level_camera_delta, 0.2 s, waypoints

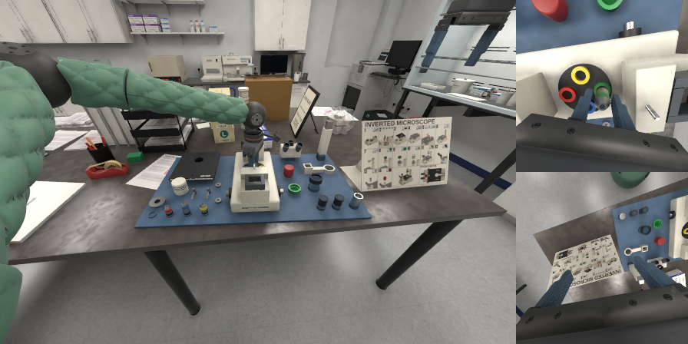R 508 40 541, 0 100 0, -100 0 -3, 110. L -18 403 575, 0 100 0, -31 0 -95, 35. Base. Head -1 36. Camera 1417, 0 60 80, 100 0 0

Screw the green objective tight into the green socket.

R500500500500500500500 L500500500500498500500 B500500500
